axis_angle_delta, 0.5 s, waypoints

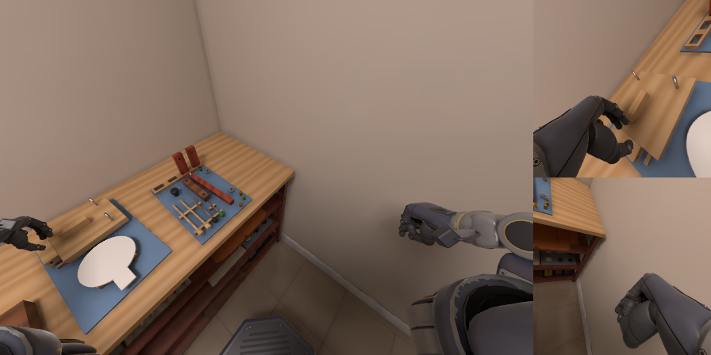R 304 -388 197, -1 0 -100, 100 1 -1, 0, tips 21 44 80, 17 48 124, 6 44 75, -10 40 66, -22 38 59. L 413 659 110, 1 -1 -100, -93 -37 0, 26, tips 15 -26 124, 24 -67 125, 6 -67 126, -10 -41 66, -22 -39 59. Base. Camera 113 -4 638, 70 -6 -72, -9 -100 0

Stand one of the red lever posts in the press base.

right position: 0.0 -0.1 0.0; thumb: 0.0 -0.1 0.0; index: 0.0 0.0 0.0; middle: 0.0 0.0 -0.1; ring: 0.0 -0.1 0.1; little: 0.0 0.0 0.0
left position: 0.0 -0.1 0.1; rotation: 0.83 -0.42 0.37 0.1; gripper: 2.6; thumb: -0.1 0.0 0.0; index: 0.0 0.1 0.0; middle: 0.0 0.0 0.0; ring: 0.0 0.0 -0.1; little: 0.0 0.0 0.0
base: 8.1 -1.9 -13.3
